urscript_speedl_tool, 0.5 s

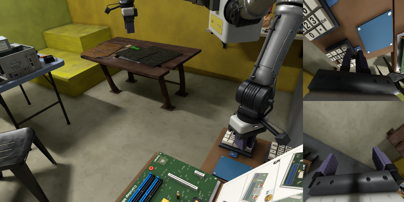R -135 251 1104, -1 100 -1, -20 1 98, 94. L 253 476 463, 0 100 0, -95 0 -32, 16. Base. Camera 1338, -4 54 84, 100 8 0

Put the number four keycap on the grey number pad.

speedl(in_tool([0.000, 0.000, 0.000, 0.00, 0.00, 0.00]), a=5) # right
rq_move(0) # right
speedl(in_tool([-0.104, -0.089, 0.014, 0.00, 0.00, -1.10]), a=5) # left
rq_move(218) # left
set_base([0.000, 0.000, 0.000])
